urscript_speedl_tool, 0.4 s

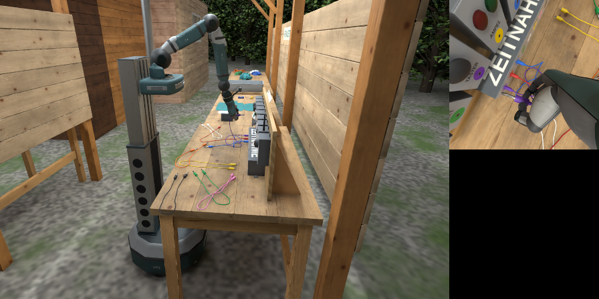R 93 487 1707, 44 64 63, -9 73 -68, 2, tips 17 34 106, 19 57 107, 6 45 62. Base. Camera 1509, 0 39 92, 100 -1 0

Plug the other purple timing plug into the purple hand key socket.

speedl(in_tool([0.070, 0.027, 0.041, -0.03, 0.05, 0.09]), a=5)
rq_move(255)
set_thumb([-0.001, -0.017, 0.007])
set_index([-0.004, 0.014, 0.009])
set_middle([0.000, 0.000, 0.000])
set_base([0.000, 0.000, 0.000])
